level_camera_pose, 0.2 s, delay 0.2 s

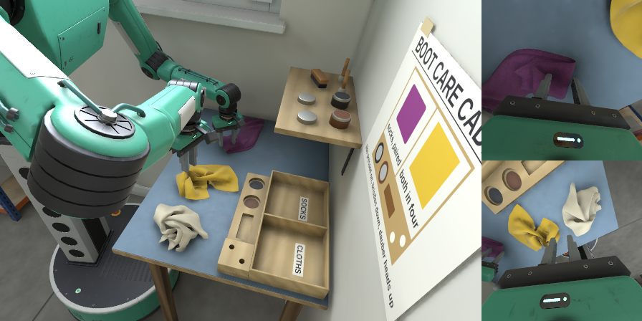R -106 536 576, -1 100 -1, -55 -1 -84, 22. L -5 702 900, 2 100 2, -92 3 -38, 42. Base. Camera 731, 5 66 75, 100 -7 0
R474634394499600499445499416022 L499676475502600502408503462042 B500500500

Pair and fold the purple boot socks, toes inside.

L499677475502600502408503462042
